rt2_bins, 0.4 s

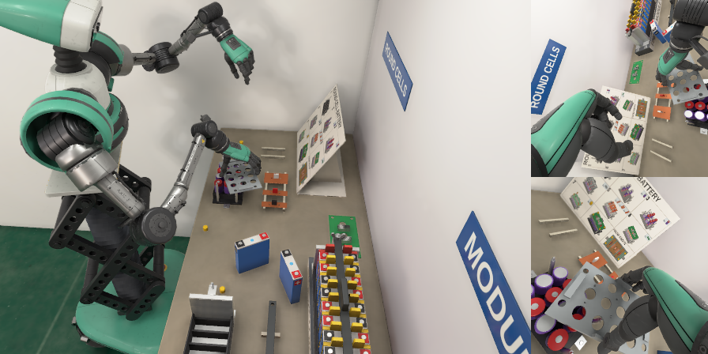R 446 -35 946, 1 0 -100, 100 10 1, 96, tips 14 -15 122, 21 108 123, 4 105 125, -13 101 121, -28 100 104. L 488 155 1190, 22 13 -97, -49 87 0, 24, tips 15 -20 125, 15 -74 126, 7 -44 74, -10 -40 66, -21 -39 59. Base. Camera 322 -1040 1785, 16 74 -65, 98 -20 1

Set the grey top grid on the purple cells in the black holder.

0 114 172 122 129 128 74 13 128 128 128 128 128 128 128 128 128 128 128 128 128 128 128 128 128 128 128 128 128 191 128 128 128 128 128 128 128 128 128 128 128 128 128 128 128 128 128 128
